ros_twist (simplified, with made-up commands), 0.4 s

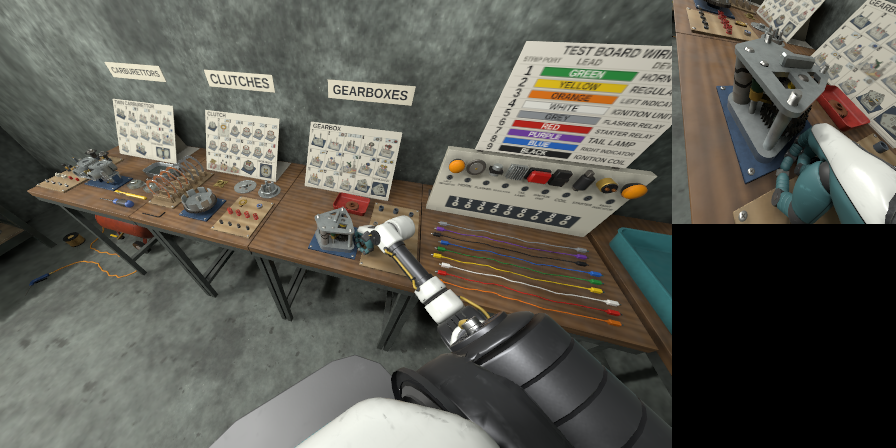R 477 -371 8, 1 24 -97, 100 -5 -1, 0, tips 18 35 106, 19 53 108, 7 43 70, -10 40 62, -21 40 56. Base. Head -29 46. Camera 63 -44 688, 61 -33 -72, -48 -88 0

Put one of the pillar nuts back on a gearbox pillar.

twist: {linear: {x: -0.045, y: -0.037, z: 0.046}, angular: {x: 0.00, y: 0.00, z: 0.00}}
gripper: {position: 0.000}
thumb: {thumb_x: 0.000, thumb_y: 0.000, thumb_z: 0.000}
index: {index_x: 0.000, index_y: 0.000, index_z: 0.000}
middle: {middle_x: 0.000, middle_y: 0.000, middle_z: -0.008}
ring: {ring_x: 0.000, ring_y: 0.001, ring_z: -0.007}
little: {little_x: -0.001, little_y: 0.002, little_z: -0.007}
cmd_vel: {linear: {x: 0.000, y: 0.000}, angular: {z: 0.000}}
head: {pan: 0.00, tilt: 0.00}
